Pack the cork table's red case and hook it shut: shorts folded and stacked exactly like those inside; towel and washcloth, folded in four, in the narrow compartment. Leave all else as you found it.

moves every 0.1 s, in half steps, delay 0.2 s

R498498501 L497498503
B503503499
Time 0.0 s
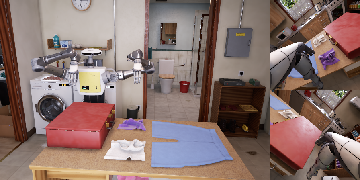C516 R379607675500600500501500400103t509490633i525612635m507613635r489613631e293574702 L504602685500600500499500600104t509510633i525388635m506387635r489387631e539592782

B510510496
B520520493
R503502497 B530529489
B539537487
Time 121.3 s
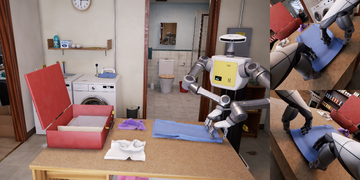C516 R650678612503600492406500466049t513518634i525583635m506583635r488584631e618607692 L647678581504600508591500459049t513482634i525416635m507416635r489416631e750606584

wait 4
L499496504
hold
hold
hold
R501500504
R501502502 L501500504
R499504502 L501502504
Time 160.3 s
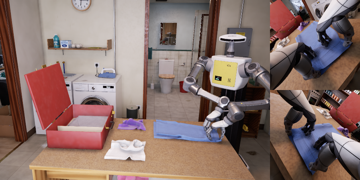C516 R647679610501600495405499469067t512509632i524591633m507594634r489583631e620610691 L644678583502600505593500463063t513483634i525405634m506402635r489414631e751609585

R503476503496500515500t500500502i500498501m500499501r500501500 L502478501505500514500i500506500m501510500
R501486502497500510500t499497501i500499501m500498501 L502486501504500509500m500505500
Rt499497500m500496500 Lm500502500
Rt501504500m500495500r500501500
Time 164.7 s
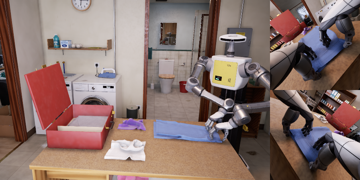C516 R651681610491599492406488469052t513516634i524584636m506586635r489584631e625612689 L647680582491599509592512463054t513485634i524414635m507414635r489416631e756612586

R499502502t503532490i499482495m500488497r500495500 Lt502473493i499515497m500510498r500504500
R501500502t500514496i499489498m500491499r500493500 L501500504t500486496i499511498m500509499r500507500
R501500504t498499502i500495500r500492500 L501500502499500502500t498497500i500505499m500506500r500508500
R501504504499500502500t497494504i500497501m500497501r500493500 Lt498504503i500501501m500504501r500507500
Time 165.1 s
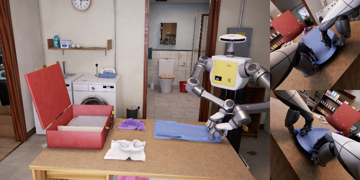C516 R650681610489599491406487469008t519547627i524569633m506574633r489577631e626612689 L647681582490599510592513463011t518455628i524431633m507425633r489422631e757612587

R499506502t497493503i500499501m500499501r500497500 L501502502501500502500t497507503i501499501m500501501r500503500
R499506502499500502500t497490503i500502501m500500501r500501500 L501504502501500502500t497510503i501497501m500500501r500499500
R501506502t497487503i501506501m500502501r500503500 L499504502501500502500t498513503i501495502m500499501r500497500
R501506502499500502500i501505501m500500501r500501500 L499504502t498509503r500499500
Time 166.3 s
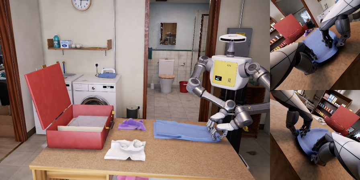C516 R650682610484598489407481470007t518545630i524568634m506570634r489569632e627613688 L647681583484598512591519463001t519450628i524435633m506432633r489432631e758614588

R503504505499500504500t502525486i498480492m499489496 L501504502503500505500t502478488i498518493m500509497r500502500
R503504505499500504500t502525486i498479492m499488496r500497499 Lt502478488m499510497r500503500
R503506505t502525486 L501504502501500502500t502477488i497519493m499511497
R503506505499500504500t502526486m500487496r500497499 L501504502501500504500t502477487i497520493
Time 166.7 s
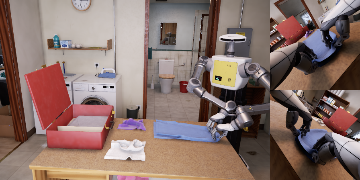C516 R650682610480597488407477470004t519548629i525568634m506569634r489567632e628613688 L647681583481597513590522463000t519449629i524435634m506433633r489434631e759615588

R503506503499500504500t503526486i497478492r500497500 L502504501503500505500t502476486i498521492m500511496r500502500
R503506503499500504500t503526486 L502504501503500505500t502475486m500511496r500503500
R503508503499500504500t503527485m499486495r500496499 Lt502474486i497521491m500512496
R503508503499500504500t503527485i496478491 L501506502501498504500t502475486i495521491r500503500
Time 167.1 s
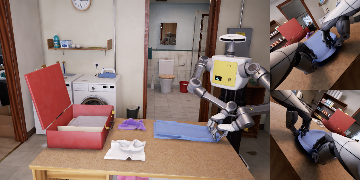C516 R650682610477596487408474470003t518548630i526567635m507569635r489566632e629613688 L647681583478596515589526464000t519449629i526436634m507434634r489436632e760616589

Rt503528485 Lt502475486i496522491
R501506504500500500500t503528485i495477491 L501504502t502475485m499512495
Rt503528485 L501504502t503474485i498523490
Rt503528485m500485495r500496499 Lt503474485i497523490r500502499
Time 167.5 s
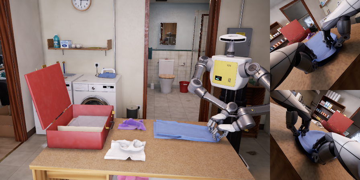C516 R650682610474596486409471471003t519548630i526567635m506569635r489566632e630614687 L647681583475596515589529464000t519448629i524435635m507435635r489438632e761617589

R501506504t503528484i498476490 Lt503474485m500513495
Rt503528484 Lt503474485
Rt503529484i498475490m499485494 Lt503474485r500502500
Rt503529484r500496499 Lt503474485i494523490
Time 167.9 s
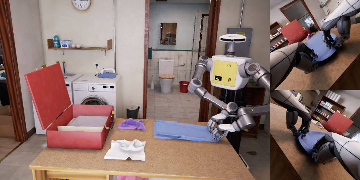C516 R650682610474596486409471470003t518548630i525567635m507568635r489565632e630614687 L647681583475596515589529464000t519448629i527436635m507435635r489439631e761617589

Rt503529484 Lt503474484
Rt503529483 Lt503473484i498525489
Rt503529483 Lt503473484
Rt503530483 Lt503474484
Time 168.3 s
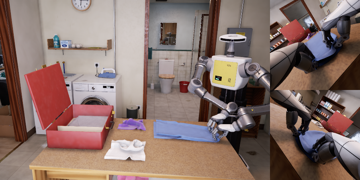C516 R650682610474596486409471471003t518548631i527566635m506568635r488564632e630614687 L647681583475596515589529464000t519447629i520434635m507436635r489440632e761617589

Rt503530483 Lt503473484m499514494r500502499
Rt503530483 Lt503473484i490522490
Rt503530483 Lt503473484
R501504504t503529483 L501500502t503473484i494525489r500502500
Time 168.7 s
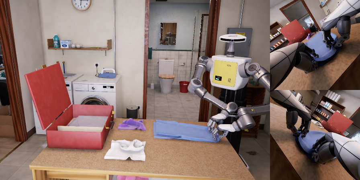C516 R650682610474596486409471471003t518548631i527566635m506568635r488564632e630614687 L647681583475596515589529464000t519447629i527435636m507435635r489440632e761617589

R501496504t503529483r500496499 L501494502501502498500t503472484i503527489
R501490504501500496500t503529483 L501488502t503473484i499527488
R503486505t503530483m500484494 L501484502501500498500t503472484r500502499
R503482505t503530483 L501480502501500498500t503472483m499515493
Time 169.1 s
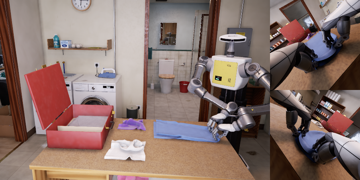C516 R650681610475596487409472470003t518548631i527566635m506568636r488563632e630613687 L647680582476596515589528464000t519447630i527435636m507435636r489441632e761617589

R503480503499500498500t503530483 L501480502t503472483i492525489
R503478503t504531483i494476490m499484493r500497499 L502478501t503472483r500502500
R503474503t504531483 L504474501t503472483i493526488
R506472502t504531482 L506470502t503472483i499528487
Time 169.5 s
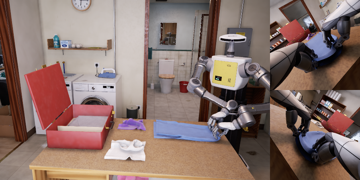C516 R651678610476596486408473471002t518548631i526566635m507567636r488562632e628612688 L648677582477596516589528464000t519447630i522434636m507436636r489442631e762614588

R506470502t504531482i498474489r500498500 L508470502t503472483
R506470502t504531482e500482492 L506472502t503472483
R505470504t504531482i501473489 L506470502t503472483i495527488
R506470502t504531482 L506470502t503472483
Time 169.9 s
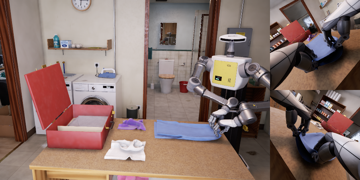C516 R652672610476596486408473470002t518548631i518567635m506565636r488560632e627609687 L649671582477596516589528464000t519447630i526434636m507436636r489443632e764611587

R506472502t504531482e498476491 L506470502t503472483
R505478504t504531482e501474488 L505476504t503472483
R503488503t504532482 Lt503472483
Rt504532482 Lt503472483
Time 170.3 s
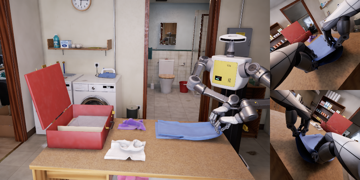C516 R653667610477596486408473470002t518548631i518567636m506565636r488560632e627606686 L650666582477596516589528464000t519447630i526435636m507436636r489443632e765609587

Rt504532482 Lt503472483
Rt504532482 L499498502t503472483
Rt504532482 Lt503472483
Rt504532482r500499500 Lt503472483
R499484504t504532481e497484495 L499484504t503472483
R495464505t504532481m500486493e491456489 L495466505t503472483
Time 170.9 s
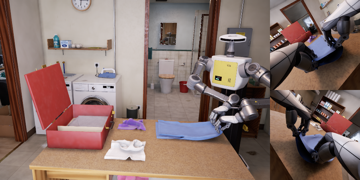C516 R653666610476596486408473470002t518548632i518567636m506565636r488560632e627604685 L650666582477596516589528464000t519447630i526435636m507436636r489443632e765608587

R491448504t504532481e487438486 L491450504t503472483
R490444506501500502500t504532481e489432487 L490446506t503472483
R492444506t504532481e490440491 L493446504t503472483
R493444504t504532481e491444493 L491448504t503472483
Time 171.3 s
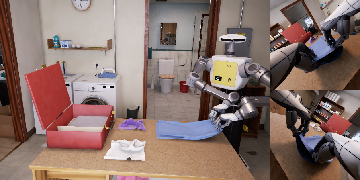C516 R651660610476596486408473470002t518548632i518567636m506565636r488560632e624594683 L648659582477596516589528464000t519447630i526435636m507436636r489443632e765604585

R491444504t504532482e491438495 L490446506t503472483
R488444505t504532482e490430497 L488448507t503472483
R485444508t504532481e489422501 L485446508498498499500t503472483
R481444509500498500500t504532481e484434504 L483446510498496499500t503472483
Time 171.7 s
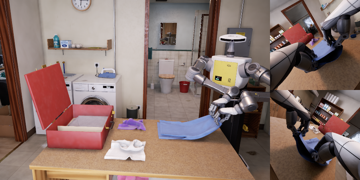C516 R650649611475596486409472470002t518548632i518567636m506565636r488560632e622581682 L646648583477596516589528464000t519447630i526435636m507436636r489443632e764599584

R476444510t504532481e478450513 L480444511t503472483
R474446511502496501500t504532481e474458518 L478446511500496500500t503472483
R472444511502496501500t504532481e476450518 L476444510500496500500t503472483e481474493
R474444511500496500500t504532481e483440516 L478444513500496500500t503472483
